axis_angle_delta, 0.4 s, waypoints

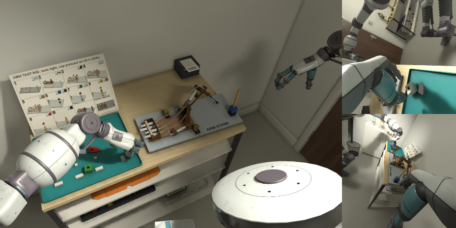R 805 -449 222, 0 1 -100, 9 100 1, 119, tips 21 -14 152, 30 130 154, 6 130 155. L 620 326 80, 43 -15 -89, 33 94 0, 42, tips 21 -27 153, 33 -89 155, 9 -89 154. Base. Camera -36 240 1015, 66 -9 -75, -10 -99 4

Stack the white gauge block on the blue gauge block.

right position: 0.0 0.0 0.0; thumb: 0.0 0.0 0.0; index: 0.0 0.0 0.0; middle: 0.0 0.0 0.0
left position: 0.0 0.1 -4.8; rotation: -0.06 0.23 -0.97 0.1; gripper: 4.2; thumb: 0.0 0.0 0.0; index: 0.0 0.0 0.0; middle: 0.0 0.0 0.0
base: 0.0 0.0 0.0
